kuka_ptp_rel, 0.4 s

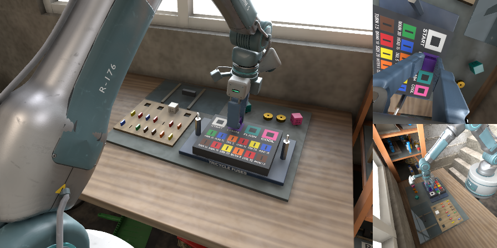R joints 8 42 91 5 47 79, 629 -68 67, 0 6 -100, 100 0 0, 24. Torso joints 144. Base. Camera -29 -254 559, 71 37 -60, 44 -89 -4

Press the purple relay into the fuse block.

PTP_REL {A1 -0.08, A2 -1.08, A3 0.95, A4 -0.34, A5 -0.35, A6 0.31}
GRIP(34.4)
